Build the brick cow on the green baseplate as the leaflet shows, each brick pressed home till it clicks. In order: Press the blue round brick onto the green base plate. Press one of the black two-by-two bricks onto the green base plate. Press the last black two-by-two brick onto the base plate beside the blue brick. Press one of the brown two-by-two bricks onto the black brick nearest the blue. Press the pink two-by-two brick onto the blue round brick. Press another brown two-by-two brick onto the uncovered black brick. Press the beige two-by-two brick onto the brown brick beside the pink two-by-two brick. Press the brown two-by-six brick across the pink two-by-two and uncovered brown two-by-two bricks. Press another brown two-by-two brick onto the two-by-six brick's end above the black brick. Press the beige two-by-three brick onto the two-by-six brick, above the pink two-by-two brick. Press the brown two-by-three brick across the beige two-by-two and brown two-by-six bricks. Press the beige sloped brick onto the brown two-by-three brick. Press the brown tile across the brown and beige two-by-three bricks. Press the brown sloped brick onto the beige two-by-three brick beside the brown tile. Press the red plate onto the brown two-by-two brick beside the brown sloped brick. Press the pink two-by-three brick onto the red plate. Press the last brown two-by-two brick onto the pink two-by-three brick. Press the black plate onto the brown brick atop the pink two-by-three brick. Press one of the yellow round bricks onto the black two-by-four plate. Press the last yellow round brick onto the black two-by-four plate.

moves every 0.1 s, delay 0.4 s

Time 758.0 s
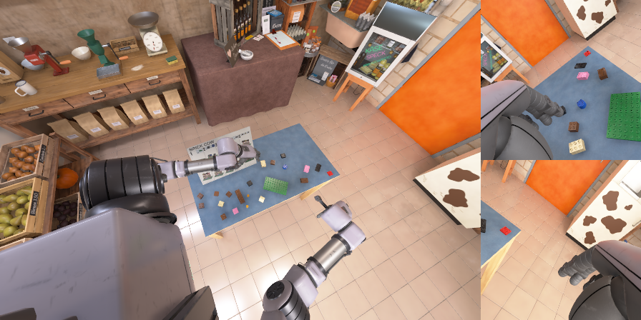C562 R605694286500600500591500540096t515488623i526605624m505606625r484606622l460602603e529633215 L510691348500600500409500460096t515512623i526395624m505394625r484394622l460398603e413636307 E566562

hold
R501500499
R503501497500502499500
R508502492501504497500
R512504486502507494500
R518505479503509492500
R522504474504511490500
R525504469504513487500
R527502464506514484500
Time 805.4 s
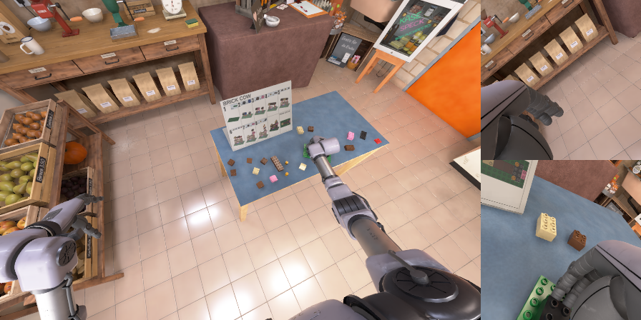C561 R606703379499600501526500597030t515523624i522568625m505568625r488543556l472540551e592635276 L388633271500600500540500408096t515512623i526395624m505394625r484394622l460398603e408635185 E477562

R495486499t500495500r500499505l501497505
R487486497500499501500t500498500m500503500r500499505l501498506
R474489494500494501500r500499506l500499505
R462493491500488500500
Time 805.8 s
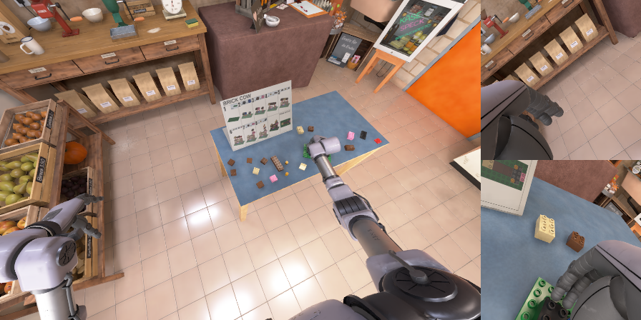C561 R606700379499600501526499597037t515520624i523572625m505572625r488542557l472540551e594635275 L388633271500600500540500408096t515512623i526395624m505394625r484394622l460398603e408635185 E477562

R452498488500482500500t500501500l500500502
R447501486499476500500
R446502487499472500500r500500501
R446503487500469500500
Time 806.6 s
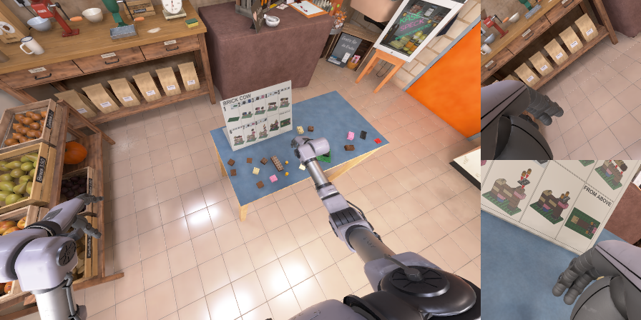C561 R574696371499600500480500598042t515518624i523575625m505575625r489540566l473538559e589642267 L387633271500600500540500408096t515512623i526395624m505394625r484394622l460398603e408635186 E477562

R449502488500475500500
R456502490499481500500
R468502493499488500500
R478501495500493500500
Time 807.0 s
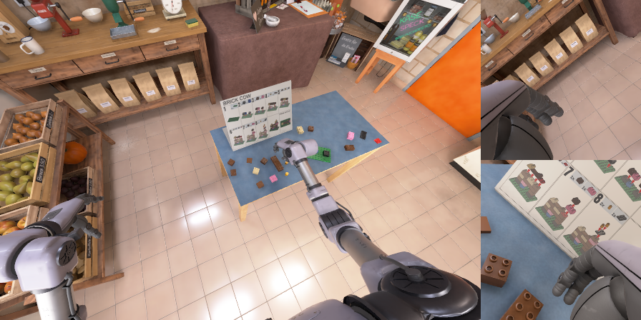C561 R552697365500600500440500580042t515518624i523575625m505575625r489540566l473538559e580644267 L388633271500600500540500408096t515512623i526395624m505394625r484394622l460398603e409635186 E477562

R489500497
R497500499500499501500
hold
hold
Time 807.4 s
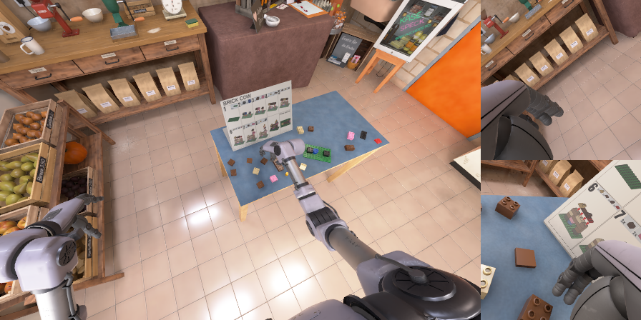C561 R537698361501600500425500566042t515518624i523575625m505575625r489540566l473538559e570645268 L388633271500600500540500408096t515512623i526395624m505394625r484394622l460398603e409635185 E477562

R500500500
hold
R500504500500499500500
R500510500500498500500
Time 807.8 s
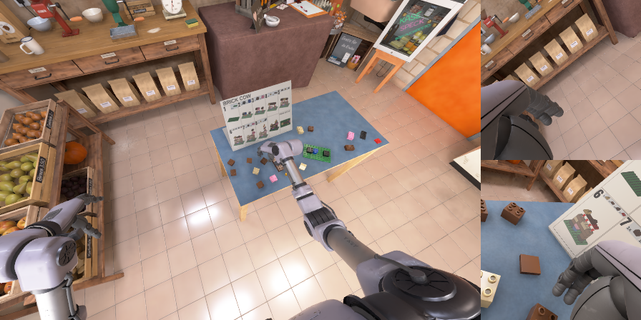C561 R536698361500600500424500565042t515518624i523575625m505575625r489540566l473538559e570645268 L387633271500600500540500408096t515512623i526395624m505394625r484394622l460398603e408635185 E477562

R499514500500498500500
R499515500
R500513499
R500509500
R500505500
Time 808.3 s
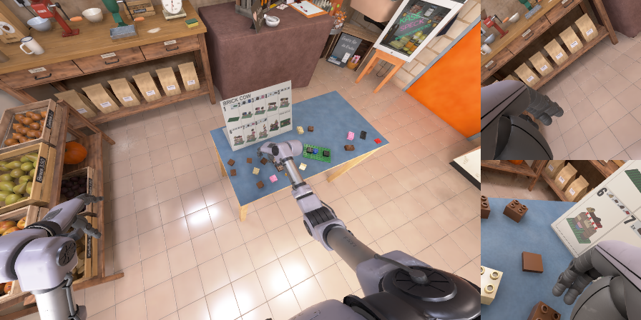C561 R536701361500600500423500564042t515518624i523575625m505575625r489540566l473538559e570645269 L388633271500600500540500408096t515512623i526395624m505394625r484394622l460398603e408635185 E477562

hold
hold
hold
Rt500503500i500496500m500496500
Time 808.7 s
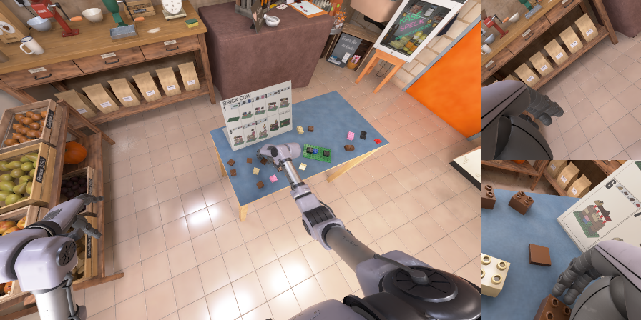C561 R536706361500600500423500563042t515518624i523575625m505575625r489540566l473538559e569645269 L388633271500600500540500408096t515512623i526395624m505394625r484394622l460398603e408635185 E477562

Rt500505500i500495500m500495500
Ri500495500m500495500
Rt500504500i500495500m500495500
Rt500504500i500495500m500495500
Rt500504500i500495500m500495500
Rt501500500i500499500m500499500
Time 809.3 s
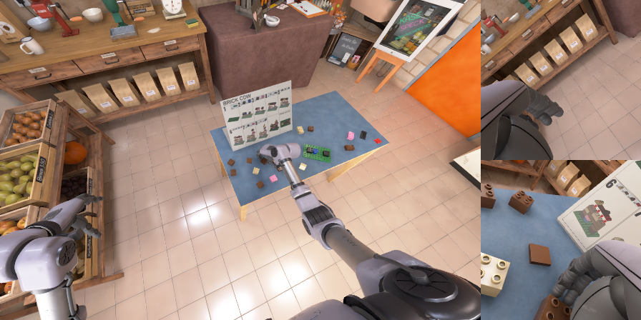C561 R536706361500600500423500563035t515521624i523571625m505571625r489540566l473538559e569645269 L388633271500600500540500408096t515512623i526395624m505394625r484394622l460398603e408635185 E477562

Rt501513497i500494498m500495498r500500499l500500499
Rt502525492i499488496m500489495r500500497l500500498
Rt503534487i499484494m500485493
R501496500i499484495r500500497l500500498
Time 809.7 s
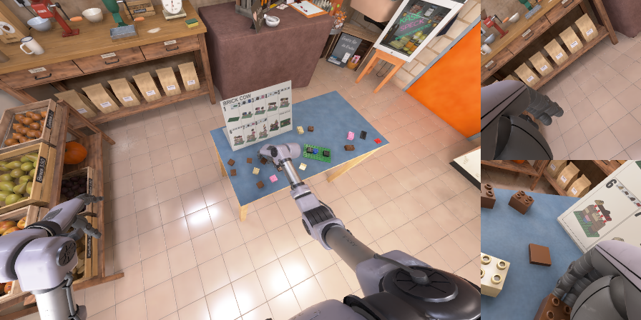C561 R536706361500600500423500563029t515523625i522567626m505567626r489540566l473538559e569645269 L388633271500600500540500408096t515512623i526395624m505394625r484394622l460398603e408635185 E477562

R502488501t504533488i499483495m500484494r500500497l500500498
R508480502500502500500t504532488l500500498
R519474505500506500500r500500497l500500498
R532476508500511500500
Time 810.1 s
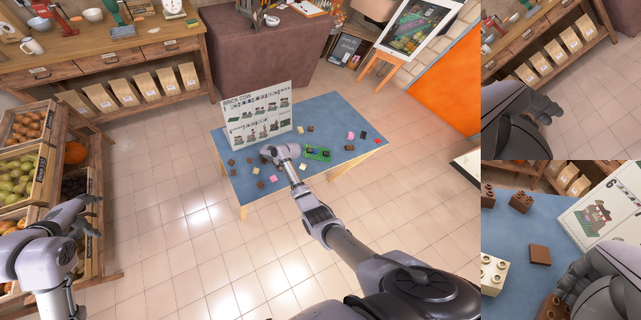C561 R536705361500600500423500563026t514526624i522566625m505567625r489540563l473538557e569645269 L388633271500600500540500408096t515512623i526395624m505394625r484394622l460398603e408635185 E477562

R543484511499517500500m500484493r500501497l500501498
R549492512499523500500
R551497512500526500500
R552498513501529500500r500501498l500501498
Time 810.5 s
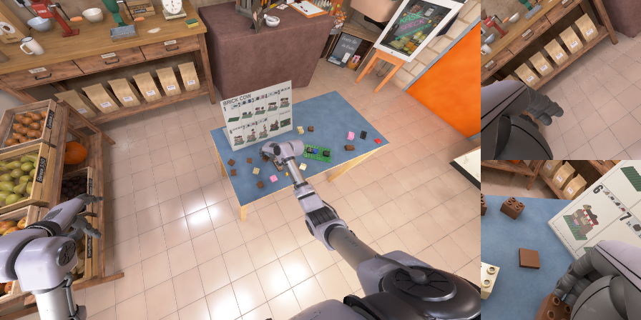C561 R541697363500600500426500568026t514526624i522566625m505567625r489540560l473538555e576644268 L387633271500600500540500408096t515512623i526395624m505394625r484394622l460398603e408635185 E477562

R553499513500530499500
R553498514500531499500
R551498513500530500500t505532488r500501499l500501499
R552499513501528500500
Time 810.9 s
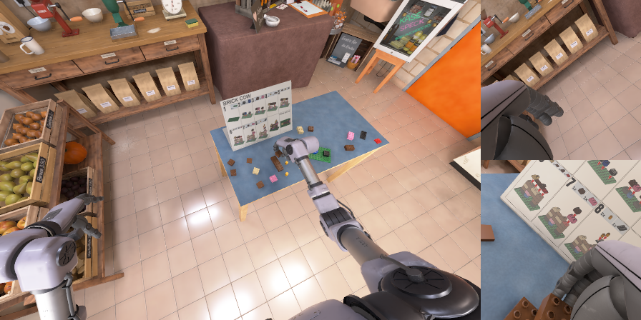C561 R561693368500600500452500588026t514526624i522566625m505567625r488541558l473539553e587642267 L388633271500600500540500408096t515512623i526395624m505394625r484394622l460398603e408635185 E477562

R551499513500525499500
R548501512500522499500
R542504511500517499500
R533509508500511499500
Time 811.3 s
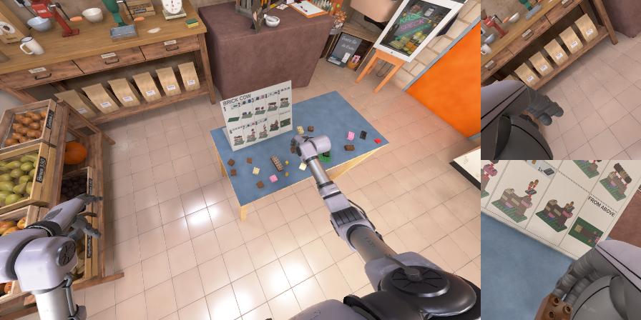C561 R584693373499600500495500600026t514526624i522566625m505567625r488542556l472540551e594639269 L388633271500600500540500408096t515512623i526395624m505394625r484394622l460398603e408635185 E477562

R520511505
R510511502
hold
hold
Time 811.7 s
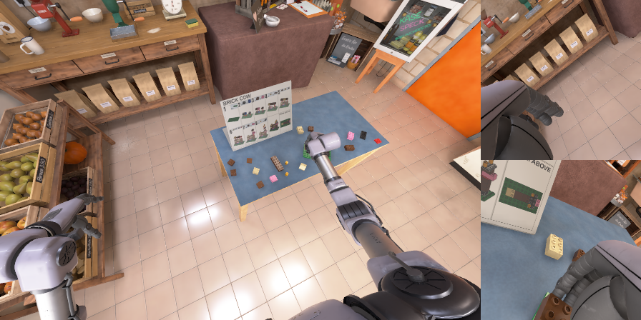C561 R603694378500600500523500597026t515526624i522566625m505566625r488543556l472540551e596635274 L388633271500600500540500408096t515512623i526395624m505394625r484394622l460398603e408635185 E477562

R500500500500501500500
hold
R500500500500500500500
R499501499
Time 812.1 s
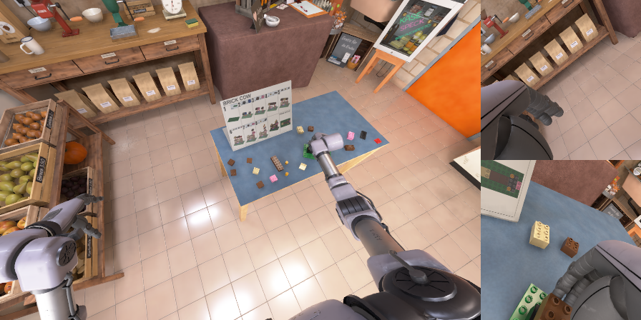C561 R607697379500600500525500597026t515526624i522566625m505566625r488543556l472540551e595635275 L388633271500600500540500408096t515512623i526395624m505394625r484394622l460398603e408635185 E477562

R499501498501499500500
R499502498
R499503498
R499504499500499500500
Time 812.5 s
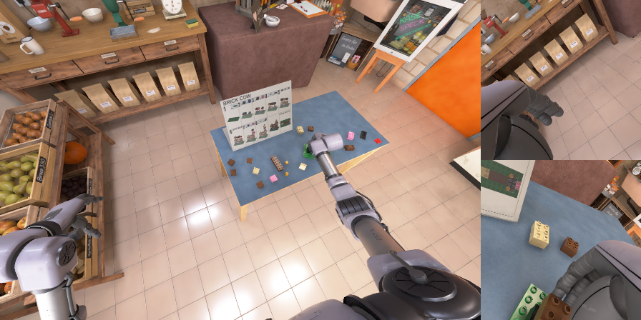C561 R607697379500600500526500597026t515526624i522566625m505566625r488543556l472540551e595635275 L388633271500600500540500408096t515512623i526395624m505394625r484394622l460398603e408635185 E477562

R499504500
hold
R498501500
R499501499
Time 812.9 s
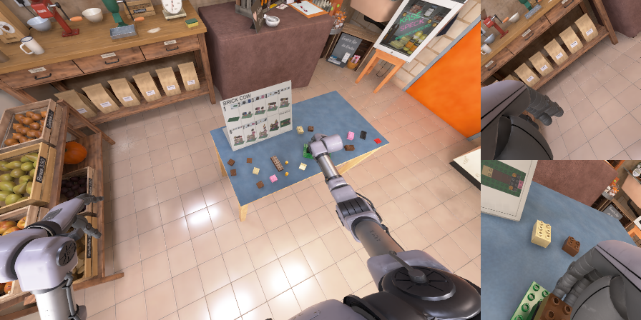C561 R606698378500600500524499597026t515526624i522566625m505566625r488543556l472540551e595635274 L387633271500600500540500408096t515512623i526395624m505394625r484394622l460398603e408635185 E477562

R501501498
hold
R502501501
R500501502
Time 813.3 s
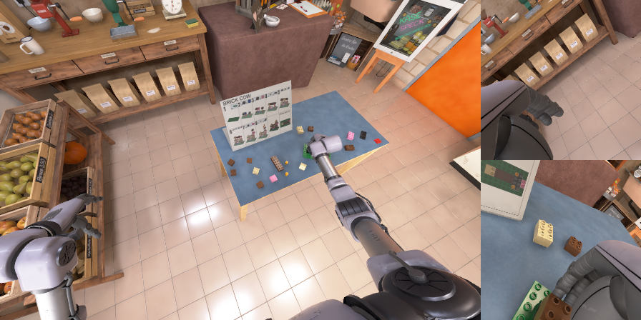C561 R606698379500600501524499597026t515526624i522566625m505566625r488543556l472540551e595636274 L388633271500600500540500408096t515512623i526395624m505394625r484394622l460398603e408635185 E477562

R499502500
R498503499
R499505498
R499507498
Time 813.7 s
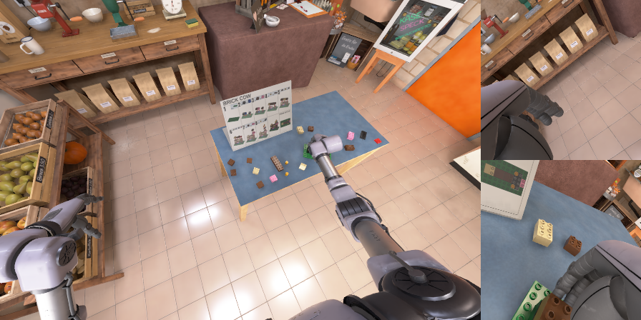C561 R606699379500600500524500597026t515526624i522566625m505566625r488543556l472540551e595635275 L388633271500600500540500408096t515512623i526395624m505394625r484394622l460398603e408635185 E477562

R499509497
R499509497
R499508497
R499506497
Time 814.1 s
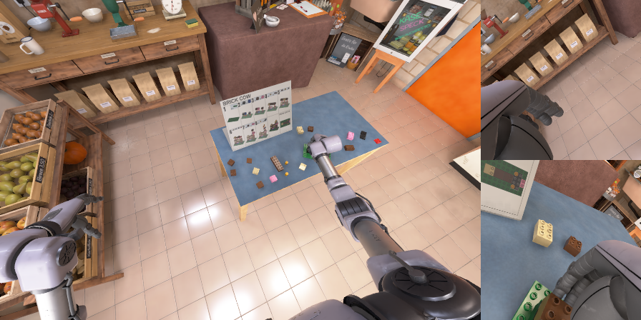C561 R606699379500600501524499597026t515526624i522566625m505566625r488543556l472540551e594636274 L388633271500600500540500408096t515512623i526395624m505394625r484394622l460398603e408635185 E477562

R499504497
R499503498
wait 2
R500502499t501517495i499491497m500492497
R500501499t500501500i500499500m500499500
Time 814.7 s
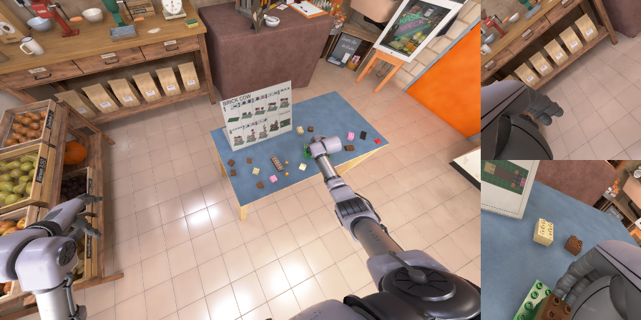C561 R606699379500600501524499597026t515526624i522566625m505566625r488543556l472540551e594636274 L388633271500600500540500408096t515512623i526395624m505394625r484394622l460398603e408635185 E477562

Rt500499500i500501500m500501500
R500500499
R500499499t500500499i500501500m500501500
R500497500t500499500i500501500
R500492501t500496500i500505500m500505500r500500501
R499487500t500493500i501507500m500508500r500498505l500499504
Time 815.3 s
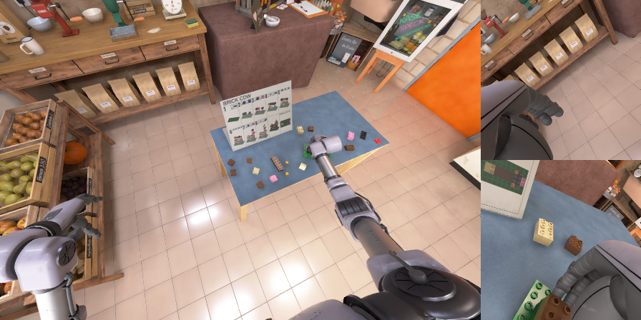C561 R606699379500600500524500597030t515523624i522568626m505568625r488543556l472540551e594635275 L388633271500600500540500408096t515512623i526395624m505394625r484394622l460398603e408635185 E477562

R497483498t500495500m500506500r500499505l501497505
R492482494t500498500r500499505l501498506
R480486485500497500500r500499506l500499504
R468491476500493500500l500500503
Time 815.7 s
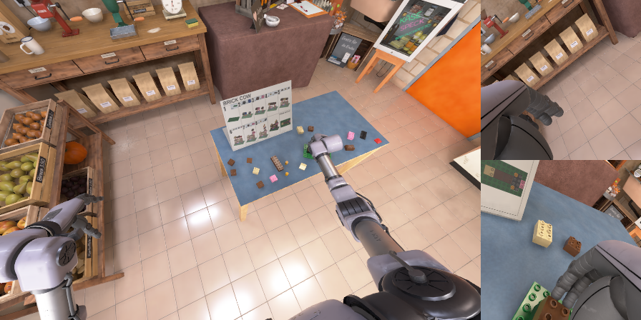C561 R606696379500600501524499597037t515520624i523572626m505572625r488542557l472540552e596635274 L388633271500600500540500408096t515512623i526395624m505394625r484394622l460398603e408635185 E477562

R459499468499488501500l500500502
R454505465499485501500
R453508465500483500500r500500501l500500501
R453509465500482500500
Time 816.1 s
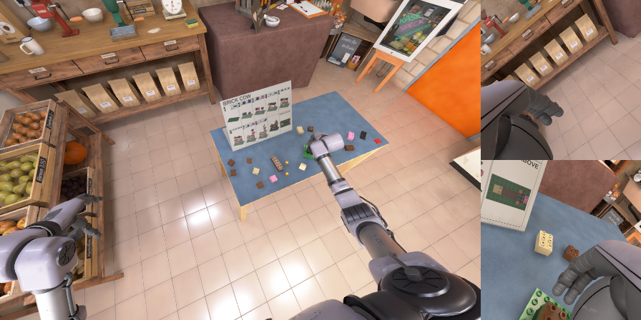C561 R599690373501600501520499598043t515518624i523575626m505575625r489540564l473538558e599638267 L388633271500600500540500408096t515512623i526395624m505394625r484394622l460398603e408635185 E477562

R453508465499482501500
R453508465499482501500
R453508465500482500500
R453509465500483500500
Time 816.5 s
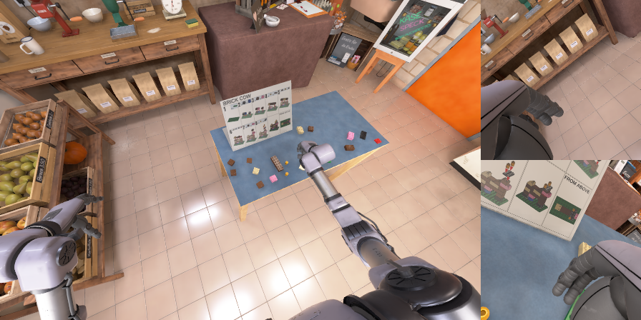C561 R580693358501600501497499600043t515518624i523575626m505575625r489540566l473538559e598644254 L387633271500600500540500408096t515512623i526395624m505394625r484394622l460398603e408635185 E477562

R456508468499485500500
R462506472499488501500
R472504479500492501500
R481504485500496500500
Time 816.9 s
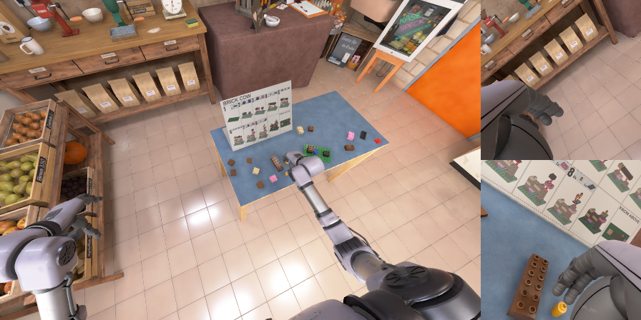C561 R560696344501600501472499596043t515518624i523575626m505575625r489540566l473538559e589650242 L388633271500600500540500408096t515512623i526395624m505394625r484394622l460398603e408635185 E477562

R490502493
hold
hold
hold
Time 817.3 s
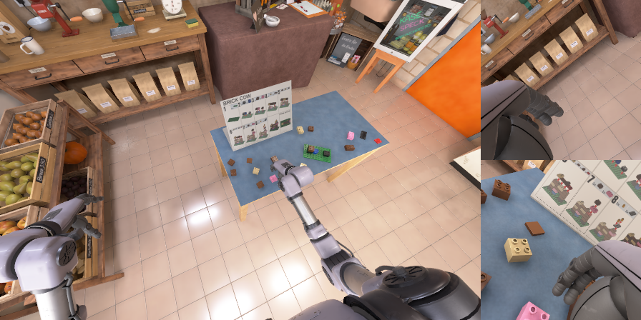C561 R548698334500600501461500592043t515518624i523575626m505575625r489540566l473538559e580653234 L388633271500600500540500408096t515512623i526395624m505394625r484394622l460398603e409635185 E477562

R501507500499499501500
R501514500
R501516501500499500500
R500514500
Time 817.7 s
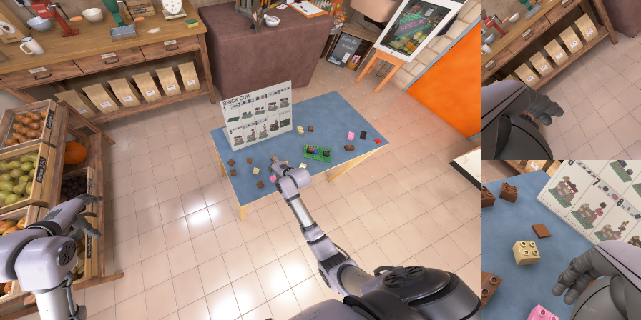C561 R547698334501600500460500592043t515518624i523575626m505575625r489540566l473538559e579653234 L388633271500600500540500408096t515512623i526395624m505394625r484394622l460398603e408635185 E477562

R500510500
R500507500
R500503500
hold
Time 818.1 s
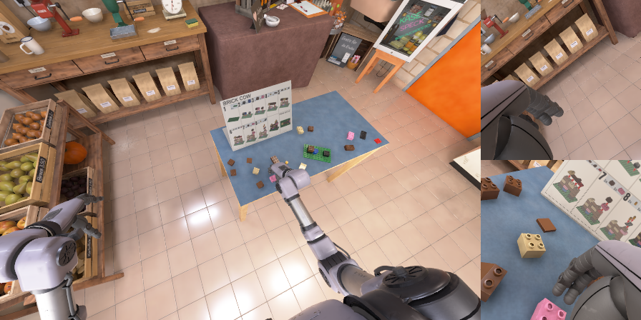C561 R547704334500600500459500591043t515518624i523575626m505575625r489540566l473538559e579653234 L387633271500600500540500408096t515512623i526395624m505394625r484394622l460398603e408635185 E477562

hold
Rt500503500i500496500m500496500
Rt500505500i499494500m500495500
Rm500495500
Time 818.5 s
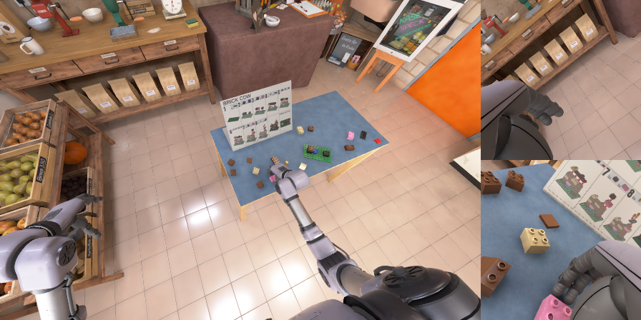C561 R547706334500600500459500591043t515518624i523575626m505575625r489540566l473538559e578653234 L388633271500600500540500408096t515512623i526395624m505394625r484394622l460398603e408635185 E477562

Rt500504500i499494500m500495500
Rt500503500i499494500m500495500
Rt500504500i499494500m500495500
Rt500499500i500499500m500495500
Rt501507499i500496499m500497499
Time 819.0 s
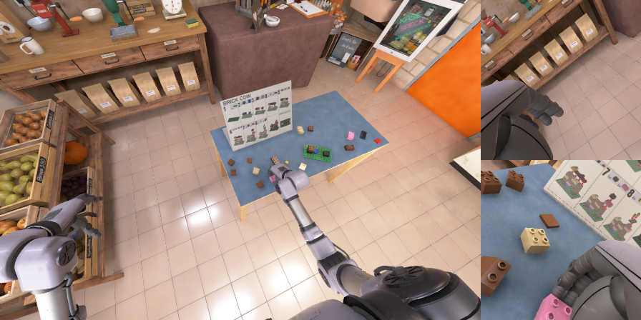C561 R547706334500600500459500591033t515522624i523570626m505570625r489540566l473538559e578653234 L388633271500600500540500408096t515512623i526395624m505394625r484394622l460398603e408635185 E477562

Rt502520495i499490497m500492497r500500497l500500498
Rt503533489i499484495m500488494
R501496501t503534487i499483494m500486493r500500497l500500497
R503488502t504534488i498481494m500484493r500500497
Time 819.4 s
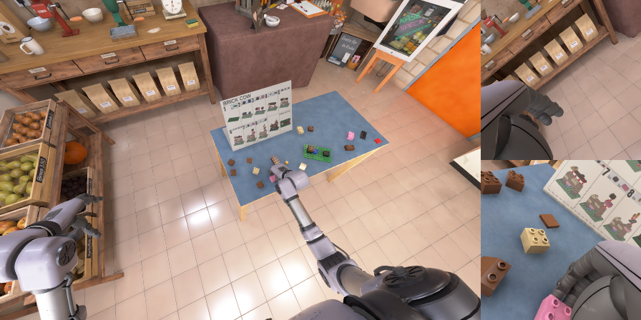C561 R547706334500600500459500591030t514522624i522566626m505566626r489540566l473538559e578653234 L388633271500600500540500408096t515512623i526395624m505394625r484394622l460398603e408635185 E477562

R509481506i498481493m500483493r500500497l500500498
R519476512500502500500l500500498
R530476519500505500500t505534487m500484493r500500497l500500498
R538479524500508500500
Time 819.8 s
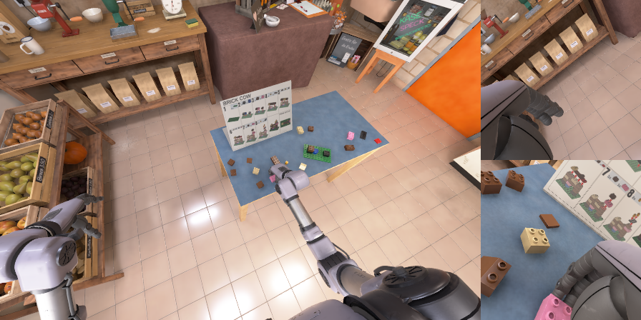C561 R548705334500600500459500591026t514525624i522566626m505566625r489540563l473538557e579653234 L387633271500600500540500408096t515512623i526395624m505394625r484394622l460398603e408635185 E477562

R542482527500510500500r500501497l500501498
R543484527500511500500
R544485528500512500500
R544485528500512499500r500501499l500501498
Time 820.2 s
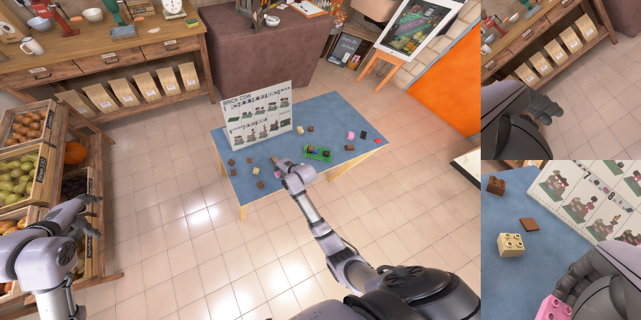C561 R557695340500600500464500593026t514525624i522565625m505565625r489540559l473538555e591649241 L388633271500600500540500408096t515512623i526395624m505394625r484394622l460398603e408635185 E477562

R544484528500513499500
R543484527500514500500
R544485527501514500500r500501499l500501499
R544485527501514499500
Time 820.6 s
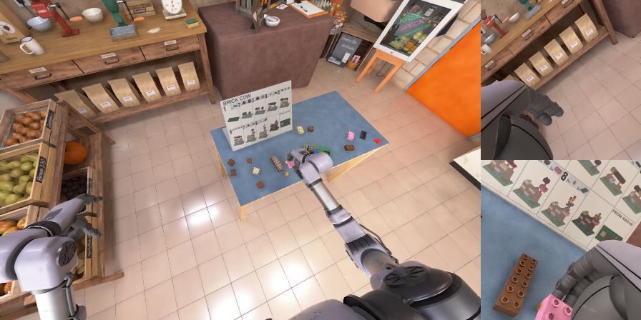C561 R575689351500600500479500598026t514525624i522565625m505565625r488541557l473539553e605642251 L388633271500600500540500408096t515512623i526395624m505394625r484394622l460398603e408635185 E477562

R544486528500513499500
R544487528500513500500
R540499526500512500500
R534517521500510499500
